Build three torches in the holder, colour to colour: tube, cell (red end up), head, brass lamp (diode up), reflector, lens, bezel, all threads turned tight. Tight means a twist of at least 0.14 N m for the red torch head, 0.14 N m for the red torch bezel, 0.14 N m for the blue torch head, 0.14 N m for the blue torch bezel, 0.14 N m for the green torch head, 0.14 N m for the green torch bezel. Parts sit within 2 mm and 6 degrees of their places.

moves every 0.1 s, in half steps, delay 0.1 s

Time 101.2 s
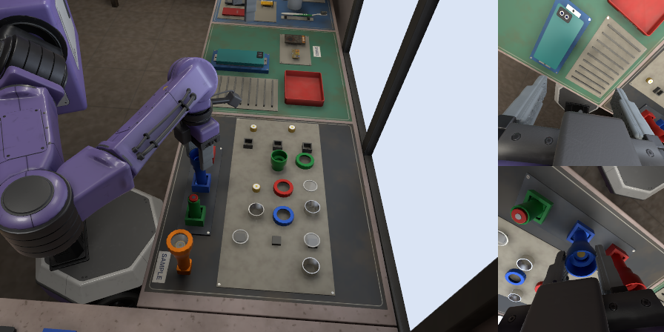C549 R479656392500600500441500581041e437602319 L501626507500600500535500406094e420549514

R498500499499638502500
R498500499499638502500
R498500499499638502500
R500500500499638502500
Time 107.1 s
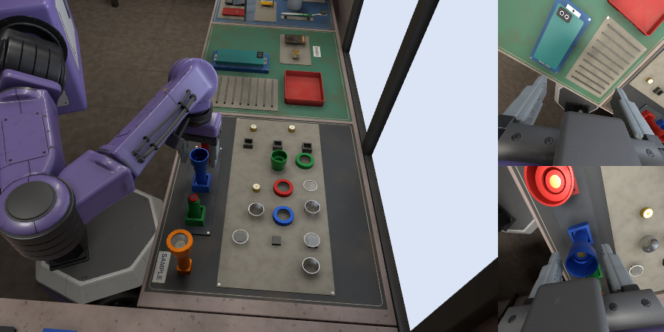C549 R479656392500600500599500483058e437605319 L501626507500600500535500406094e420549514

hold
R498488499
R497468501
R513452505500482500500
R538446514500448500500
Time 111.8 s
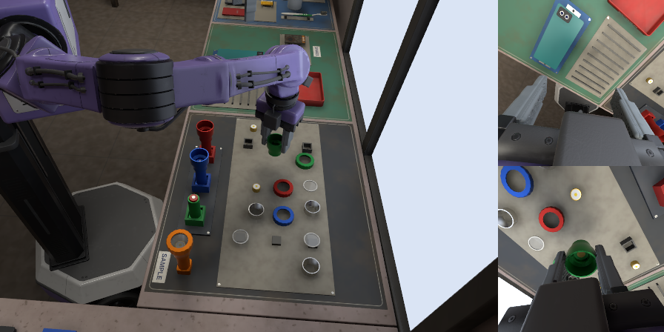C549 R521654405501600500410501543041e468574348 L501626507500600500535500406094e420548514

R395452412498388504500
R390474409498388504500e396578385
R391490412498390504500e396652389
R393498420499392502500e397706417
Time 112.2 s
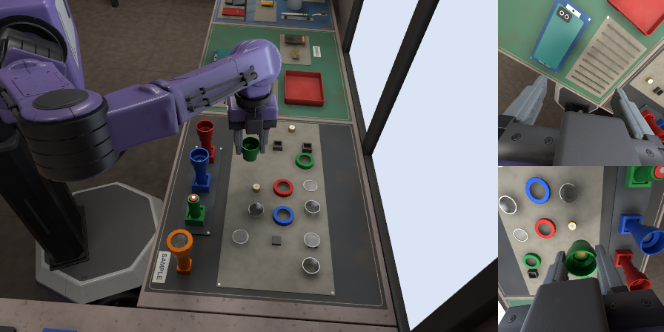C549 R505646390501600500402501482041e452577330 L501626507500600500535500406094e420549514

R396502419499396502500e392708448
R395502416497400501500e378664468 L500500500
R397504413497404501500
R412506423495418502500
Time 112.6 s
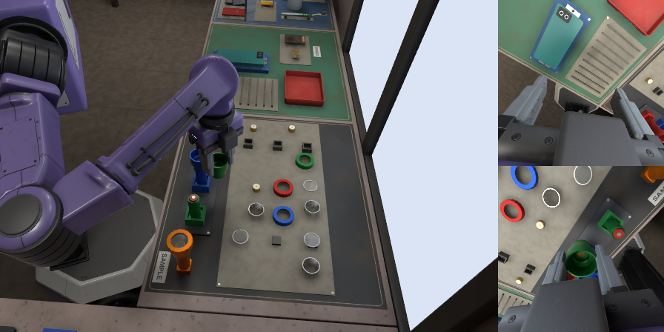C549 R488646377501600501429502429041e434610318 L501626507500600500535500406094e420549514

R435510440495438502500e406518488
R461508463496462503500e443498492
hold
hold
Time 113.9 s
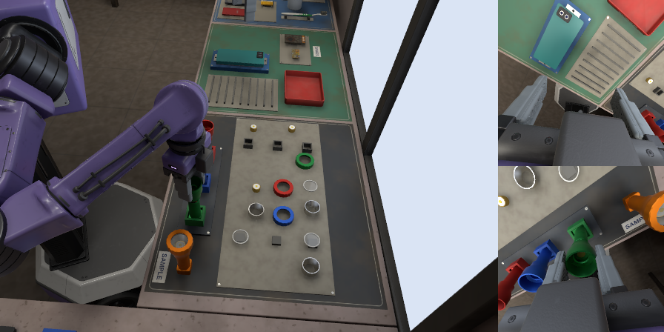C549 R477653368500600500458500409041e414616316 L501626507500600500535500406094e420549514

hold
hold
hold
hold
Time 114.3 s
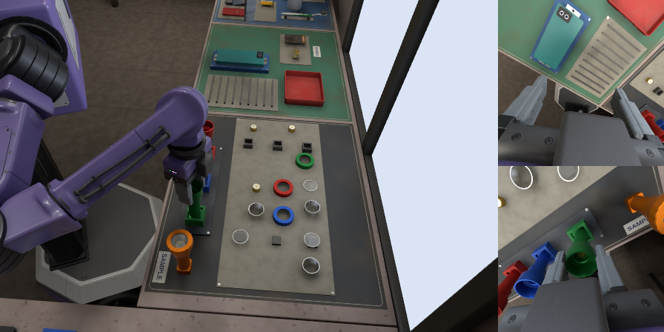C549 R477655368500600500458500409041e413616316 L501625507500600500535500406094e420549514

hold
R500498500500546500500
R500500500500592500500
R500500500501628498500
R500500500501640498500e499542515
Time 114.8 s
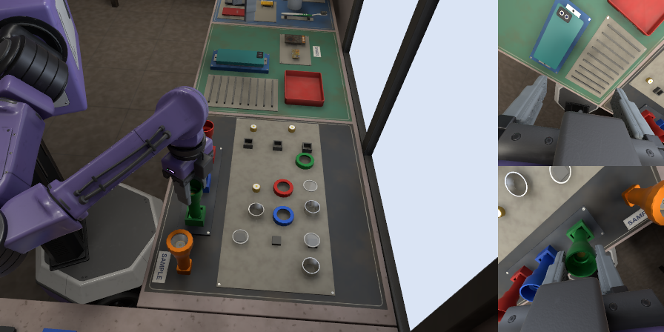C549 R477655368500600500441500419041e413617316 L501626507500600500535500406094e420549514

R500500500501644498500
R500502500500646500500
R500502500500646500500
R500502500500646500500
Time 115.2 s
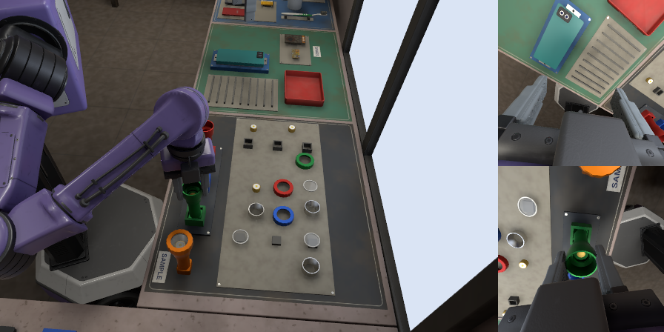C549 R477655368501600500401501487041e413624318 L501625507500600500535500406094e420549514

R500502500500646500500
R500502500501646498500e501524512
R500502500501646498500e501512507
R500502500501644498500e498504504
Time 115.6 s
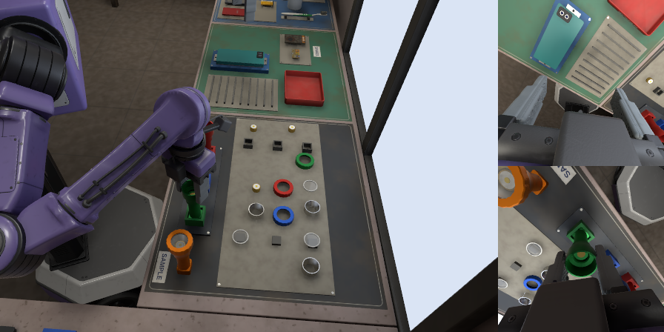C549 R477655368500600500424500565041e414629321 L501626507500600500535500406094e420549514

R500502500500644500500e500500500
R500502500500646500500e500498500
R500502500500646500500e500498500
R500502500500646500500e500498500
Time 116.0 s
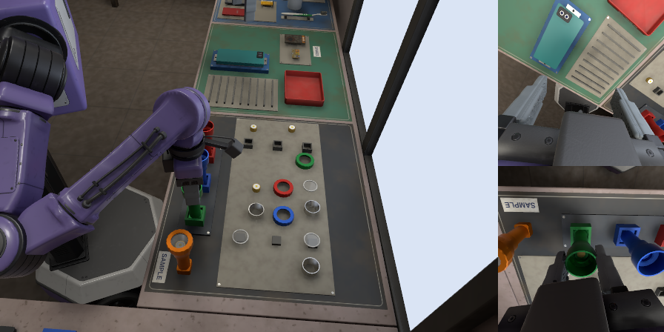C549 R477655368501600500495500600041e414629321 L501625507500600500535500406094e420549514

R500502500500646500500e500500500
R500500500500646500500e502502501
R500500500500646500500e502502501
R500502500500646500500e500500500
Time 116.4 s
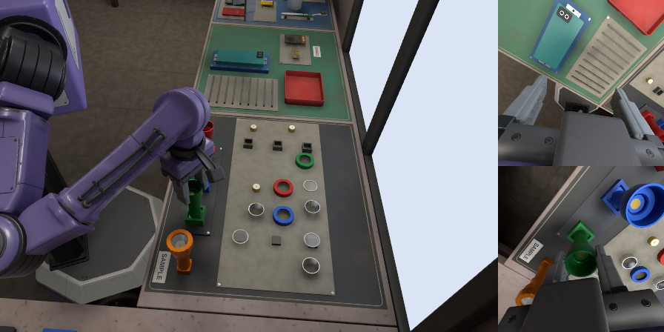C549 R477655368501600500571499571041e414630321 L501626507500600500535500406094e420549514

R500502500500646500500e500498500
R500500500500646500500e501498498
R500500500500646500500e501498498
R500500500500646500500e501500498
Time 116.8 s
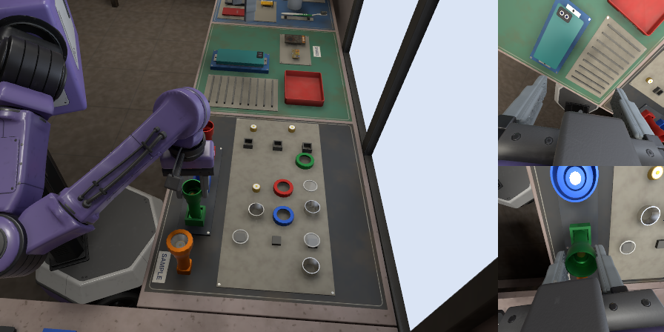C549 R478655368501600500600499496041e414630321 L501625507500600500535500406094e420548514

R498500499502646501500e500500500
R498500499502646501500e500506504
R498500499502646501500
R499500502500646500500
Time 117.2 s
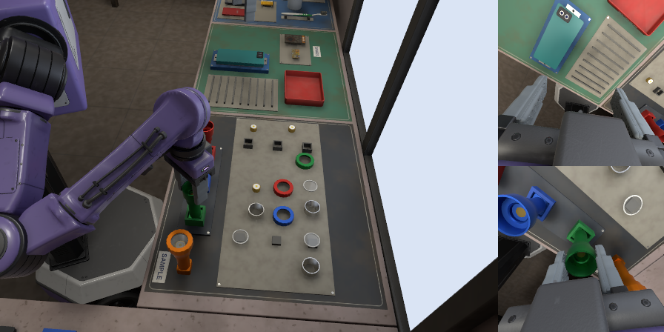C549 R478656368501600500564499423041e414630321 L501626507500600500535500406094e420549514

R499500502500646500500
R499500502500638500500
R500500500502600501500
hold
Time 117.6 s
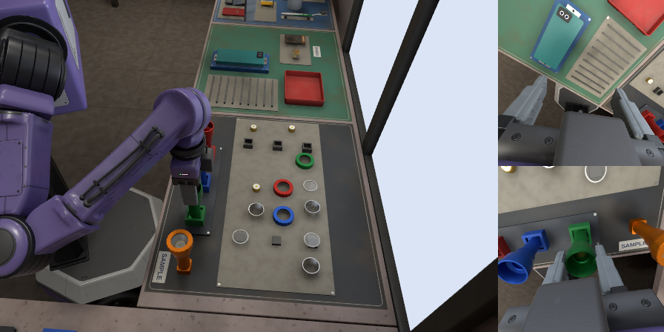C549 R477656368501600499487499401041e414635324 L501626507500600500535500406094e420548514

hold
R499500502501506498500
hold
hold
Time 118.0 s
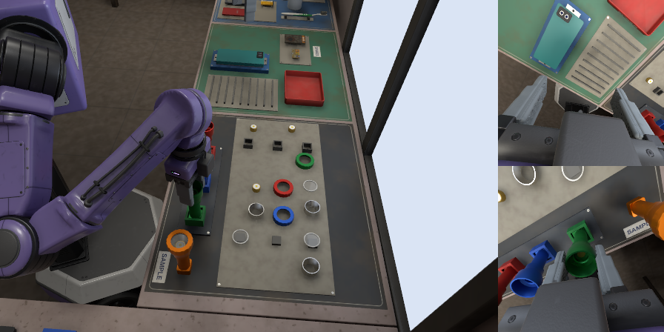C549 R477656368500600500464500407041e415636325 L501625507500600500535500406094e420548514

hold
R500500500500454500510
R500500500500408500508
R500500500500370500500
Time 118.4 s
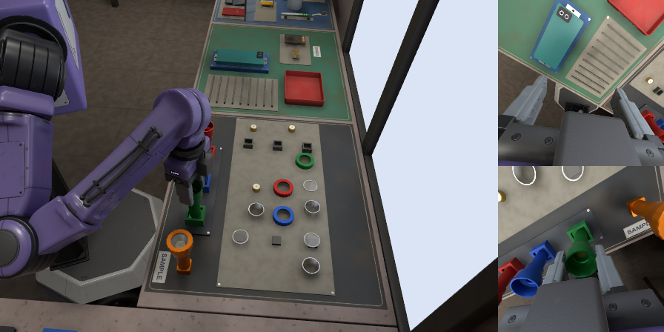C549 R477656368501600500468500405050e414636325 L501626507500600500535500406094e420548514

R500500500500358500500
R500500500500356500500
R500500500500354500500
R500500500500354500500
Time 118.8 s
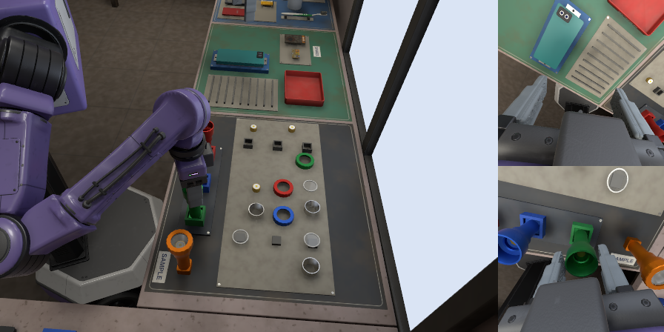C549 R477656368501600500542500409049e414631322 L501625507500600500535500406094e420549514

R500500500498354499500
R500500500498354499500
R499500502498354499500
R499500502499354502500
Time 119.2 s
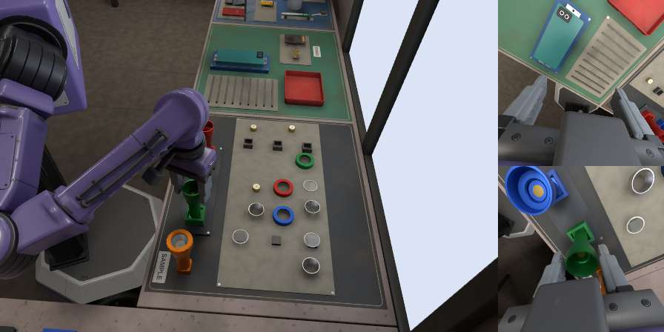C549 R477656368501600500595499470049e413624318 L501626507500600500535500406094e420549514

R499500502499354502500
R500500500500354500500
R500498500500354500500
R500498500500354500500
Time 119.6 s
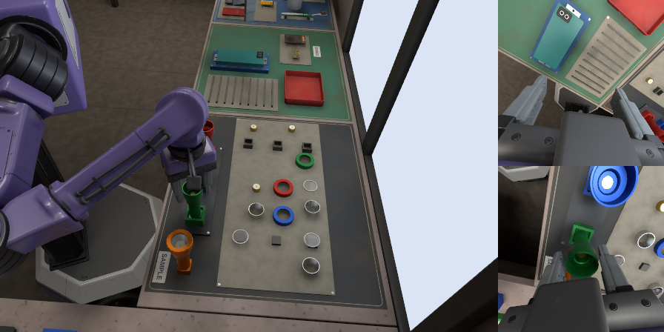C549 R477656368500600500586500551049e413617316 L501626507500600500535500406094e420548514

R500498500500354500500
R500500500500354500500
R500500500500354500500
R500500500500354500500
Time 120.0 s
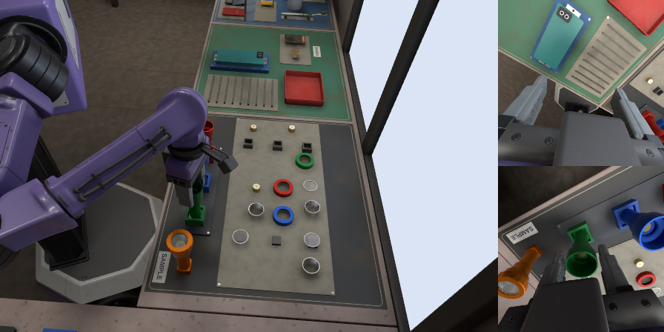C549 R477656368500600500520500598049e413612315 L501626507500600500535500406094e420549514

R500500500500354500500
R500500500500354500500
R500500500500354500500
R500500500500354500500
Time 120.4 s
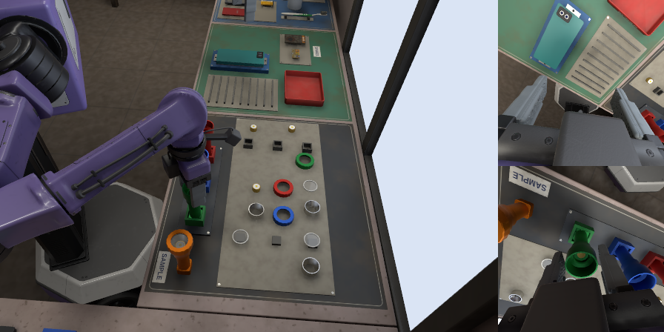C549 R477656368500600500441500581049e413607314 L501626507500600500535500406094e420549514

R500500500500354500500
R500500500500354500500
R500500500500354500500
R500498500500354500500
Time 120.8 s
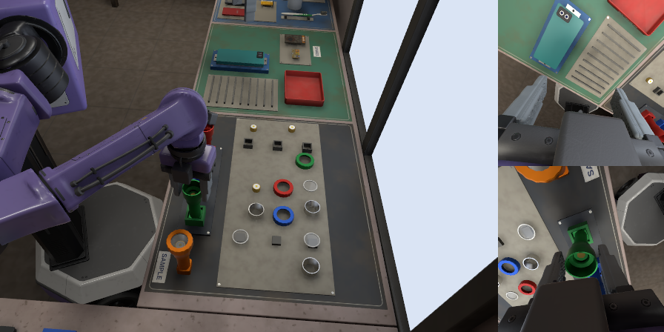C549 R477656368500600500401500511049e413604313 L501626507500600500535500406094e420549514

R500498500500354500500
R499500502500354500500
R500500500498354499500
R500500500498354499500
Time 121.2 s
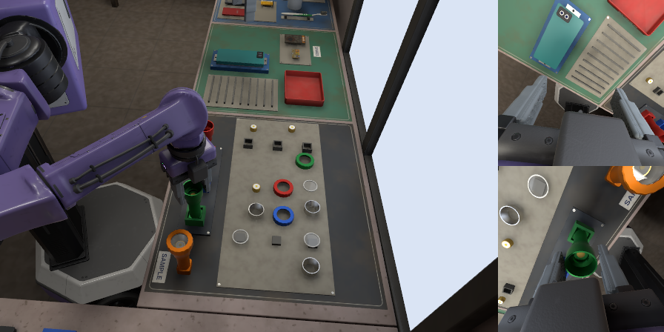C549 R477656368500600500418500442049e413601313 L501626507500600500535500406094e420548514

R500500500500360500500
R500500500500400500500
R500500500499444502500
hold
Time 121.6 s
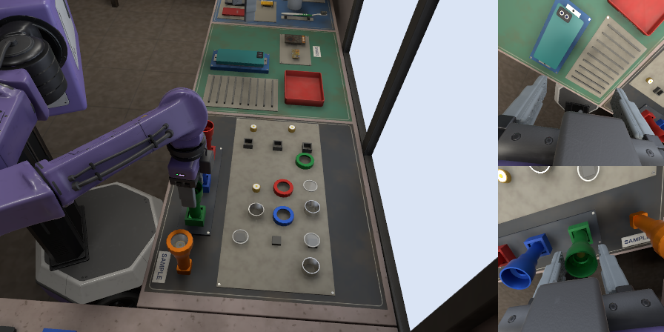C549 R478656368501600500492500400049e413598313 L501626507500600500535500406094e420548514

hold
hold
hold
R498500499500546500487
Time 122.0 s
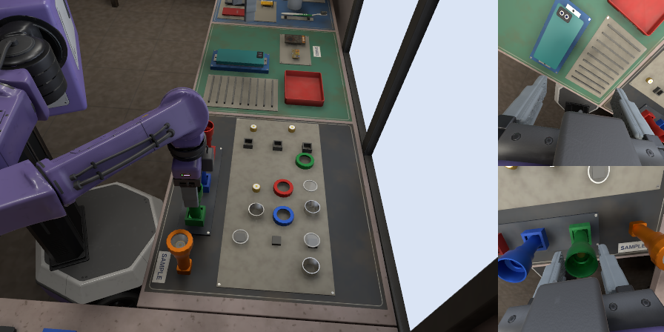C549 R478656368500600500501500400049e414598313 L501626507500600500535500406094e420548514

R498500499501590498500
R499500502501626498500
R499500502501636498500
R500500500500640500500
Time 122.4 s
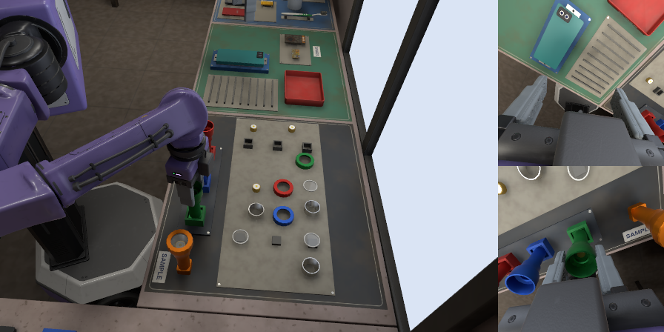C549 R477656368501600500464500407041e413599313 L501626507500600500535500406094e420548514

R500500500502642501493
R500500500501642498500
R500500500501642498500e497512501
R500500500501642498500
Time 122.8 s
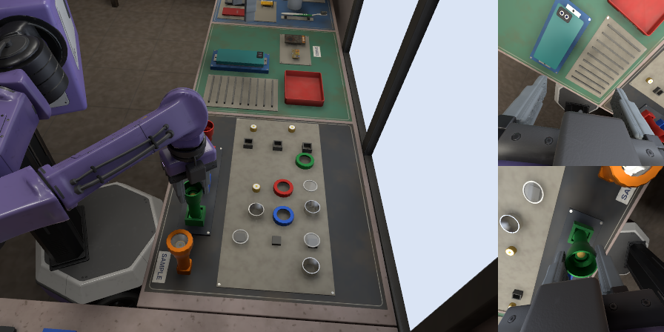C549 R477656368500600500408500461041e413603313 L501626507500600500535500406094e420548514

R500500500500642500500
R500500500500642500500
R500500500500640500500
R500500500500640500500
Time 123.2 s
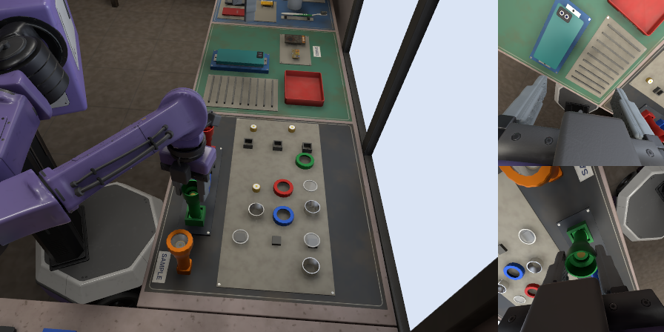C549 R477656368500600500408500540041e413605314 L501626507500600500535500406094e420549514

R500500500500642500500
R500500500500642500500
R500500500500642500500
R500500500498640499500
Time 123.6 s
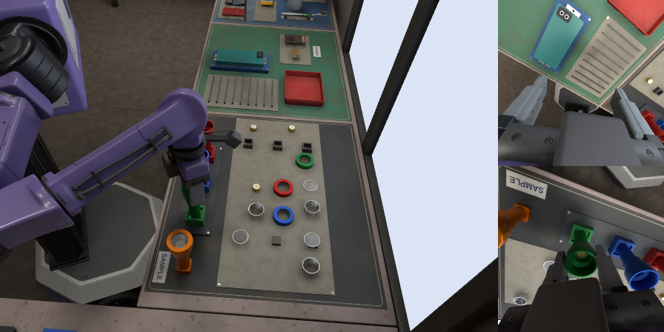C549 R477656368500600500465500594041e413609314 L501625507500600500535500406094e420549514

R500500500500642500500
R498500499500642500500
R498500499500642500500
R500500500500640500500
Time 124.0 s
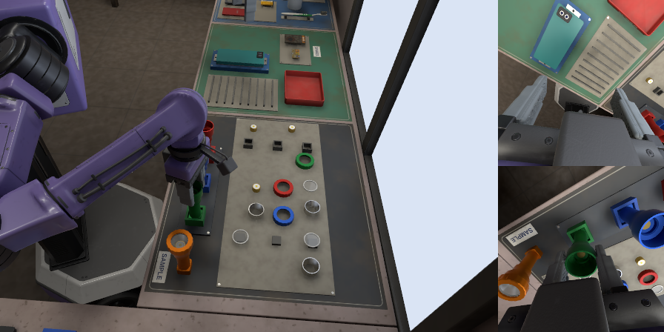C549 R478656368501600500543500590041e413613315 L501626507500600500535500406094e420549514

R500500500499640502500
R500500500499642502504
R500500500500642500500
R497500501500642500500
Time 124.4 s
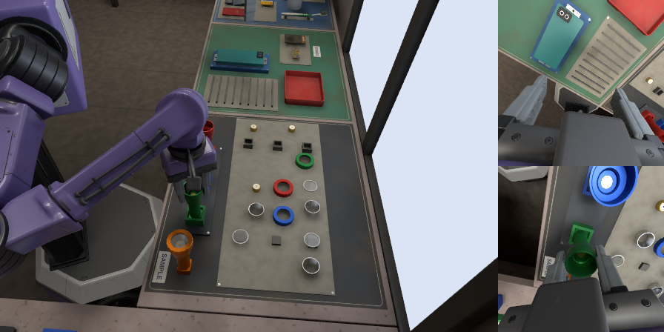C549 R478656368501600500595499532041e413618316 L501626507500600500535500406094e420549514

R497500501500640500500
R499500502502640501500
R499500502502642501500
R499500502503642499500
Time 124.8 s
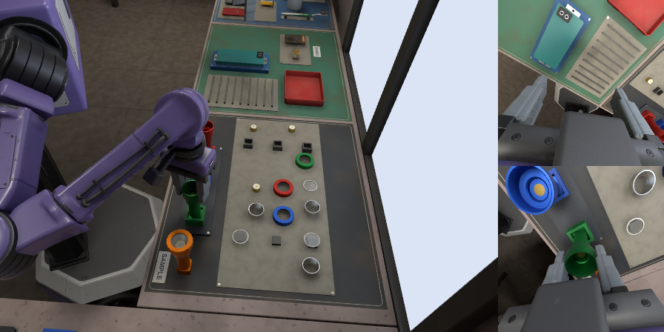C549 R477656368501600499589499454041e414624319 L501625507500600500535500406094e420549514

R499500502501642498500
R499500502501640498500
R500500500503634499500
R500500500502596501500
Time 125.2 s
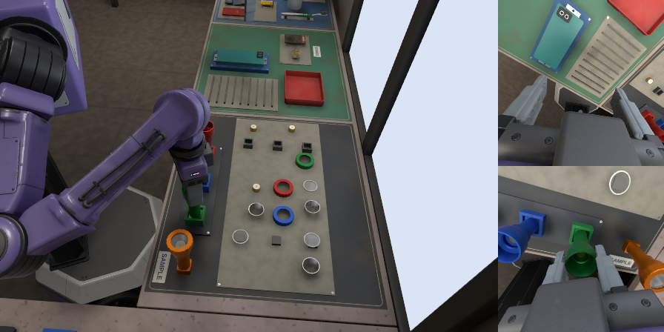C549 R477656368501600499528499404041e414631322 L501625507500600500535500406094e420549514

R502500501502554501500
hold
hold
hold
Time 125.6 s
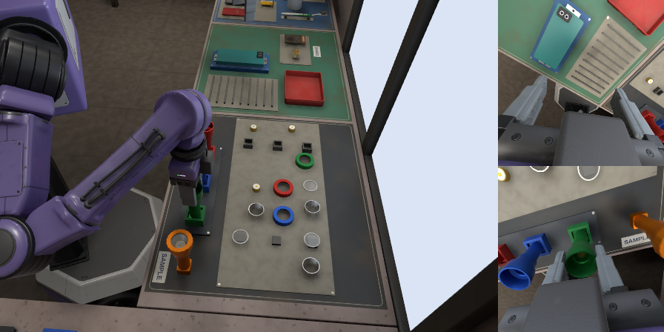C549 R477656368500600500486500401041e414634323 L501625507500600500535500406094e420549514

hold
R500500500501454498510
R500500500501410498508
R500498500500374500500
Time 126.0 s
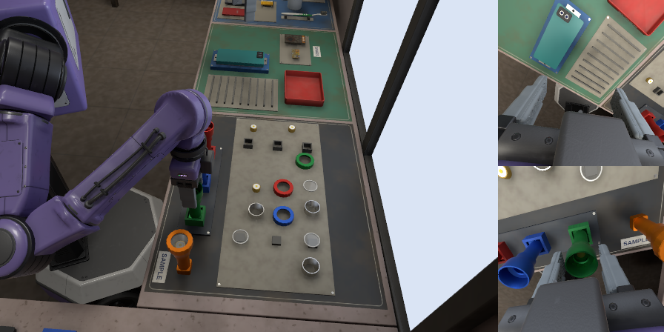C549 R478656368500600500497500400051e414634323 L501626507500600500535500406094e420549514

R499498502500362500500
R499500502500360500500
R500500500500360500500
R500500500500360500500
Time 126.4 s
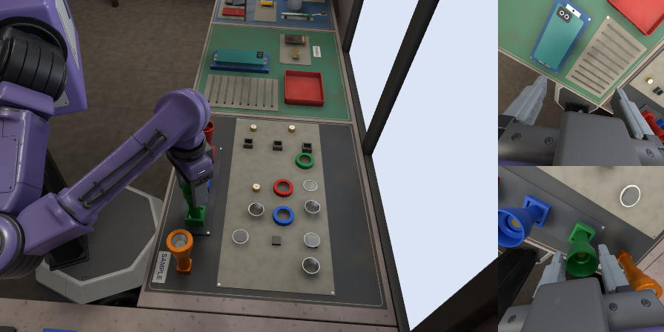C549 R477656368500600500567500426049e414628320 L501626507500600500535500406094e420549514

R500500500500360500500
R500500500498358499500
R500500500498358499500
R500498500498358499500
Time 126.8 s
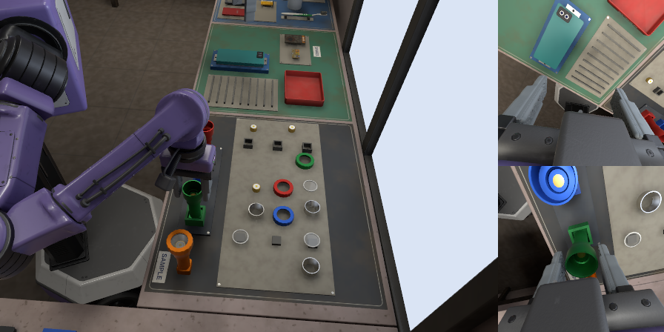C549 R478656368500600500600500497049e413621317 L501626507500600500535500406094e420549514

R499498502500360500500
R499500502500360500500
R498500499500360500500
R498500499500358500500
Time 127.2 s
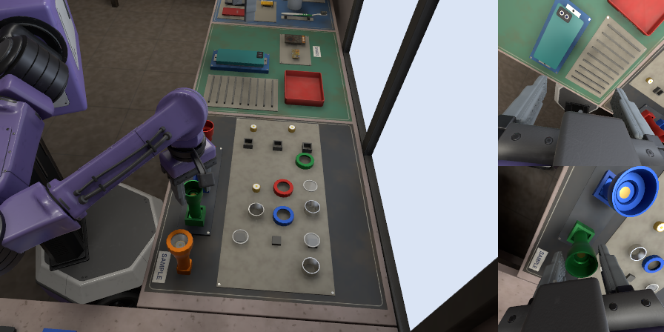C549 R477656368501600500571500570049e413615316 L501626507500600500535500406094e420549514

R500500500500358500500
R500500500498358499500
R500500500498358499500
R500500500498358499500
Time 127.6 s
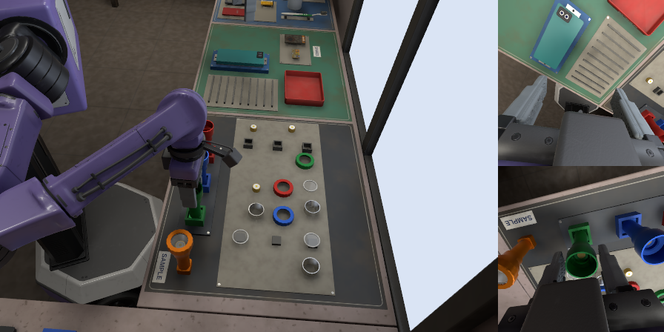C549 R477656368501600500499500600049e413611314 L501626507500600500535500406094e420549514

R500498500499358502500
R500498500499360502500
R500500500499360502500
R500500500500360500500
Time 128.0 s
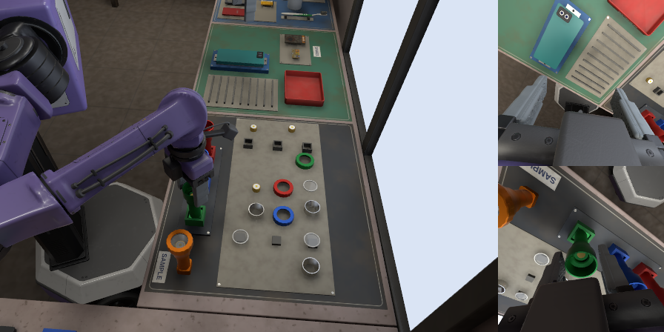C549 R477656368500600499427501568049e413606314 L501626507500600500535500406094e420549514

R500500500500358500500
R500500500500358500500
R500500500500358500500
R500500500500358500500
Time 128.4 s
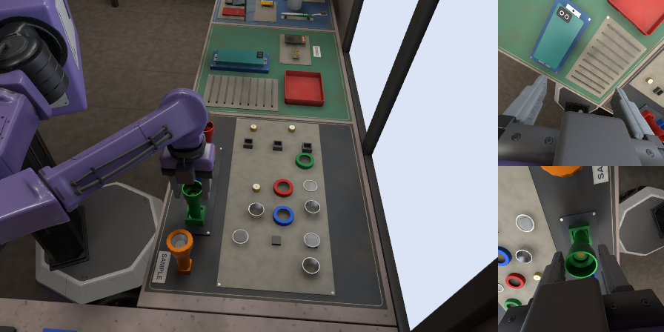C549 R477656368501600500400501495049e413603313 L501625507500600500535500406094e420549514

R499500502500358500500
R500498500500358500500
R500498500500358500500
R500500500497360501500
